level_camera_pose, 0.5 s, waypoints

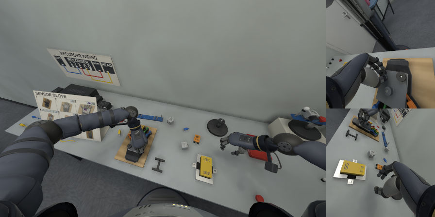R 329 546 211, 0 100 0, -77 1 64, 30, tips 15 24 125, 24 70 125, 7 70 125, -10 40 66, -21 39 60. L -140 623 251, 0 100 0, -37 0 93, 15, tips 21 -32 124, 24 -64 125, 4 -60 124, -10 -43 56, -22 -42 51. Base. Head 0 48. Camera 689, 0 74 67, 100 0 0
R582637303500600500423501564030t500500500i500500500m500500500r500500500l500500500 L465656313500600500463500593015t500500500i500500500m500500500r500500500l500500500 B500500500 E500500

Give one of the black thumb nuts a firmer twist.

R582636303500600500423501564030i500499500l500501499 L464656312499600500465500594035t495511500i500493500m501487500r500502504l500501503
